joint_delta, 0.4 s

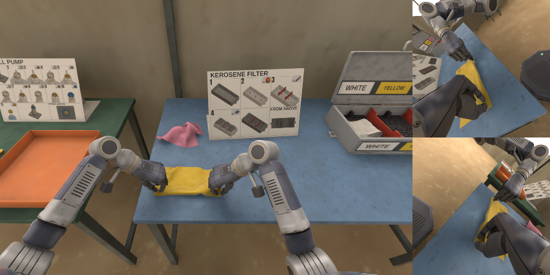R joints 13 25 -28 89 48 -97 -64, 434 -48 16, 1 1 -100, 0 100 1, 0, tips 14 38 124, 16 57 125, 7 44 74, -10 40 66, -21 39 60. L joints 54 44 -69 85 77 -88 -70, 447 174 16, 0 -1 -100, 0 100 -1, 0, tips 14 -38 124, 16 -56 125, 6 -43 74, -10 -40 66, -21 -39 60. Torso joints 552. Base. Head 0 45. Camera 114 0 616, 71 0 -71, 0 -100 0

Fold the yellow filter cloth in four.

R506497502501499495493500t500500500i500498500m500500499r500500500l500500500 L506497497504497497500501t502490497i502509497m500500498r500500498l500500498 B500500500
